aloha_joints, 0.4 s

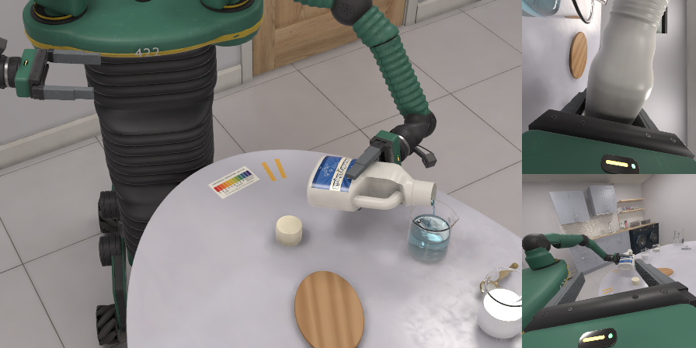R joints 39 37 7 128 62 89 15, 370 -111 346, 10 99 -7, 99 -10 2, 110. L joints 59 91 13 54 68 86 116, 563 417 139, 69 -72 -5, -9 -16 98, 75. Torso joints 658. Base. Camera 1794 57 1373, -72 9 -68, 13 99 0
[1.023, 1.595, 0.233, 0.949, 1.191, 1.492, 2.023, 0.68, 0.674, 0.645, 0.127, 2.231, 1.079, 1.558, 0.253, 1.00, 0.658, 0.000, 0.000, 0.000]

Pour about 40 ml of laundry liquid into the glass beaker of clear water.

[1.020, 1.614, 0.229, 0.929, 1.171, 1.442, 1.840, 0.59, 0.676, 0.646, 0.126, 2.232, 1.077, 1.559, 0.251, 1.00, 0.658, 0.000, 0.000, 0.000]
